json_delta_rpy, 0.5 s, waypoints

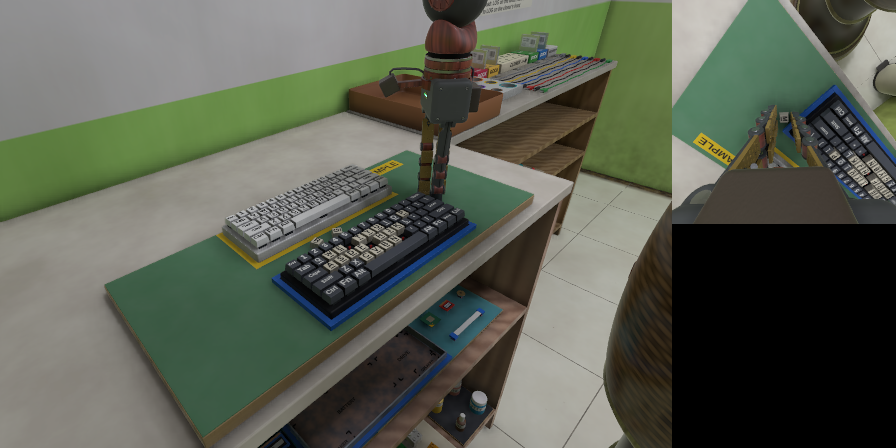R 464 154 47, 0 0 -100, -85 53 1, 22. Camera 45 595 364, 72 -43 -54, -53 -85 -3

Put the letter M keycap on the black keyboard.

{"arm": {"position": {"x": 0.0, "y": 0.0, "z": -1.6}, "rotation": {"roll": -0.2, "pitch": -0.2, "yaw": 0.0}, "grip": 0.10}}
